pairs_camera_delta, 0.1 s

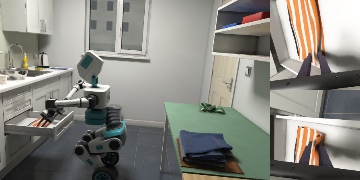R -907 307 2314, -67 72 19, 74 67 9, 24. L -923 355 2076, -67 72 20, 74 67 8, 24. Base. Camera 1353, 7 -98 -20

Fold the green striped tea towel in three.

R: position x=+3 y=-2 z=-1 rotation rx=-0.1 ry=+0.1 rz=-0.5 | L: position x=+3 y=-2 z=+0 rotation rx=-0.1 ry=+0.1 rz=-0.5 | base forward=+0 left=+0 turn_left=+0.0
